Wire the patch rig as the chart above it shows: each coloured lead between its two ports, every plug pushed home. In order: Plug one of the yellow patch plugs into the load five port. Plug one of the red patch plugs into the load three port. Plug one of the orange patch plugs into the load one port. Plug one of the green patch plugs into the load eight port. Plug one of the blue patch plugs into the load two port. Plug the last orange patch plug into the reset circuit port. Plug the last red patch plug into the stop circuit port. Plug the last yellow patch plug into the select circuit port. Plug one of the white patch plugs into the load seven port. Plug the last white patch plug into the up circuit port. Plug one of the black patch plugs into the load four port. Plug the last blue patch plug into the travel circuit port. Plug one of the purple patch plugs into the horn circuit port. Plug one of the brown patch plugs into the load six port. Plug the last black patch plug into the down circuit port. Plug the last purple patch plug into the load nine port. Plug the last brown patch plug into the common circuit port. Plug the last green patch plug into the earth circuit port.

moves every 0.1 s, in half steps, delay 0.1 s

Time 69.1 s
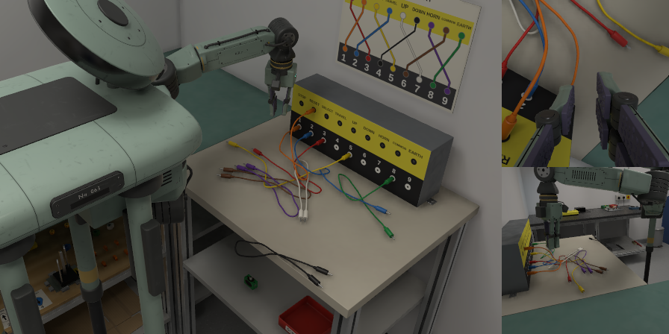C535 R527711624502599511401501514021e446667578

R442558491506404502500e463500492
R466570495504416501500e484508499
R484572497503434503500
R496552499501460503500
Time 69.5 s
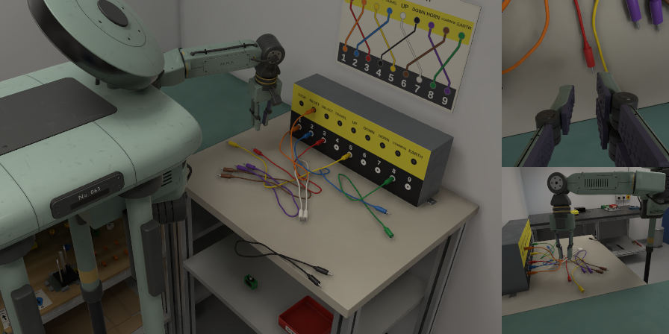C535 R515722622493599514413501450021e437667576

R501528498
hold
R500498500500500500500
hold
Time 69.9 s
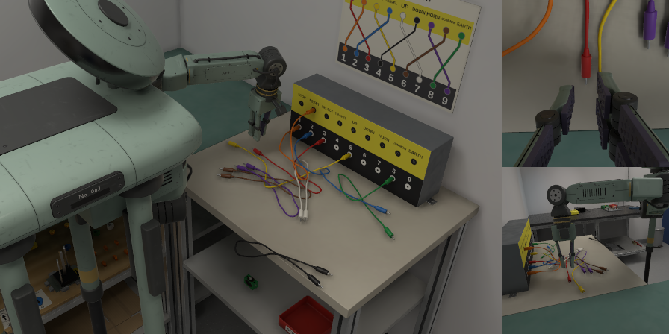C535 R514729622490599513423500436021e438669577

R503512497497500497500
R507536492489502490500
R508554488485502487500
R505558491487500489500e487540506
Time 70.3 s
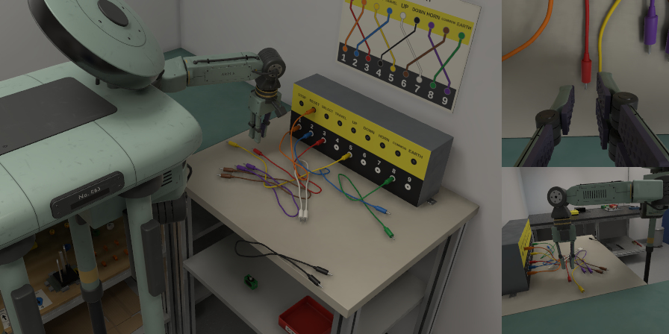C535 R515732621493599509423500436021e437672578

R504548495492500493500e492526504
R501534498
R500522500
R500512500
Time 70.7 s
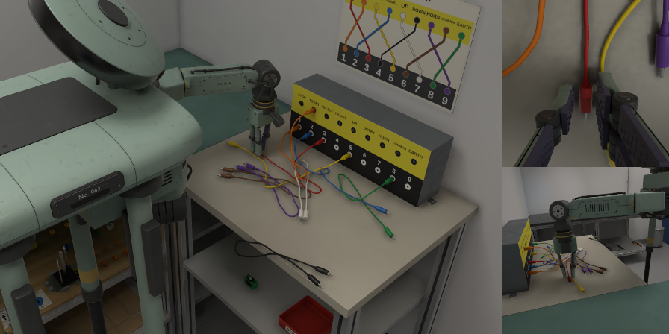C535 R516742620498600503423500436021e436678579

R500506500
hold
hold
R500500500500500500479
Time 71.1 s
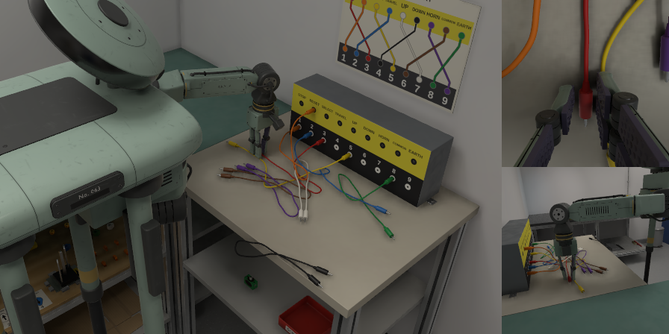C535 R516744620498600503423500436021e436679579

hold
hold
hold
hold
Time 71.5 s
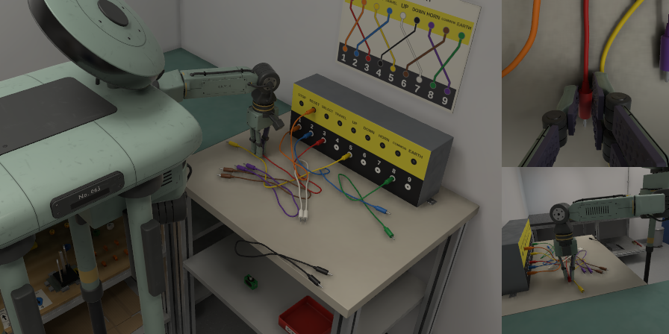C535 R516744620498600503423500436012e436679579

hold
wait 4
R497500501
hold
hold
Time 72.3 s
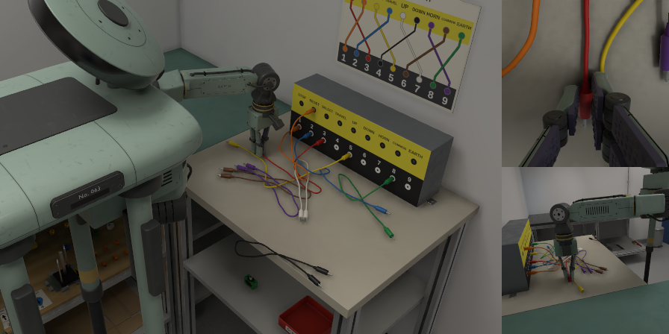C535 R516744620498600503423500436011e435679579

hold
R500468500500510500500
R500434500500524500500
R500406500500552500500e503462492
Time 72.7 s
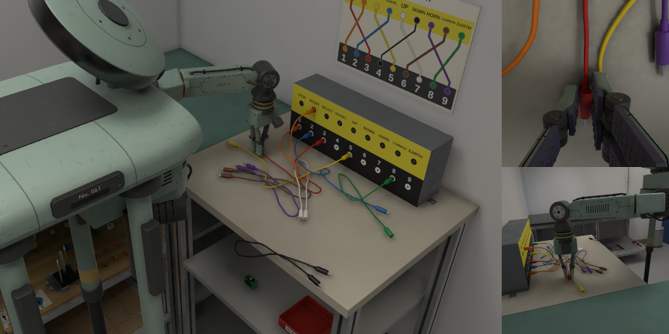C535 R516740620498600503420500440011e435679579

R500398500502580501500e503458491
R503398503502598501500e507464492
R511410506501602503500e518476497
R535430520501602503500e546486507
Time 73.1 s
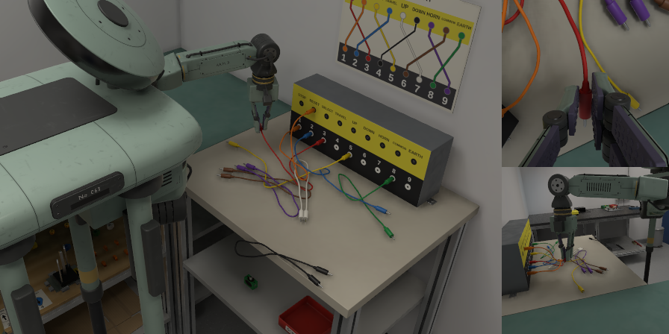C535 R516719620500600505400501493011e435671577

R561454537500600500500e575498514
R582470552500598500500e602504515
R584482559503586499500e612508512
R575496554504558499500e604506505
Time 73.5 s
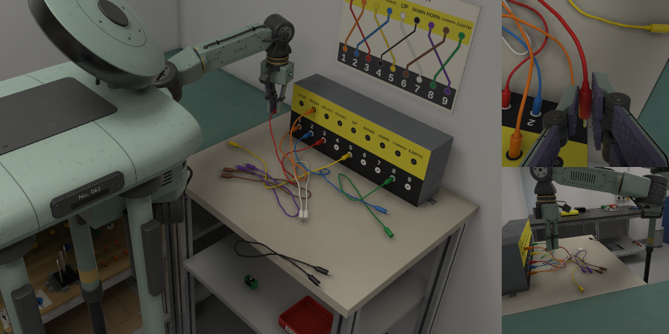C535 R531709630503600502424501565011e456670580

R555510543504524499500
R527510526
R509506511
hold
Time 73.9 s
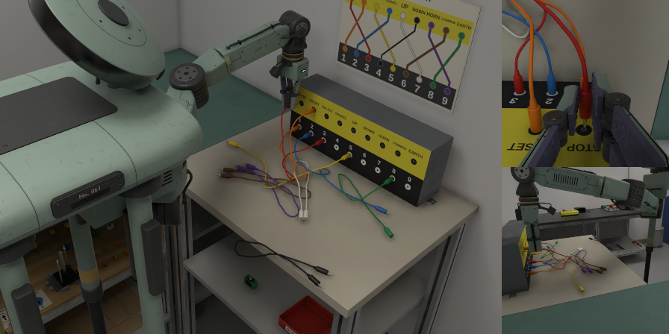C535 R538710636504600503432500573011e467671579

hold
R505506504504500495500
R511510506507500492500
R510510508
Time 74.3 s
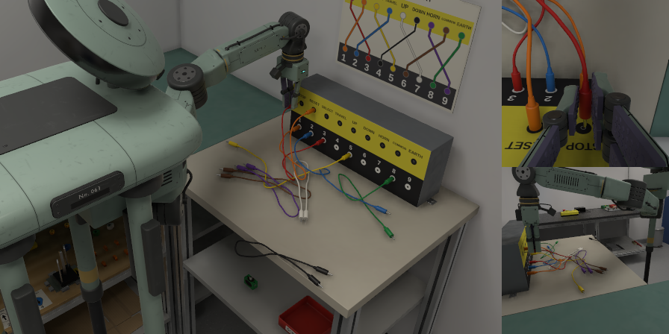C535 R539711636506600506431500573011e466672580

R508506507
R508504507
R506500506
R506500506
